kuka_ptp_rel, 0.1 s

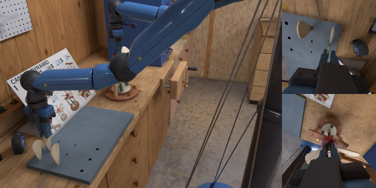R joints -26 59 39 0 -99 -31, 661 73 252, 0 0 -100, 84 -54 0, 14. L joints 42 41 48 0 -89 72, 515 604 104, 0 0 -100, 92 40 1, 14. Torso joints 836. Base. Camera -293 913 692, 60 -63 -48, -73 -68 -3

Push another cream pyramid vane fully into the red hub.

R: GRIP(0.3)
L: GRIP(0.0)
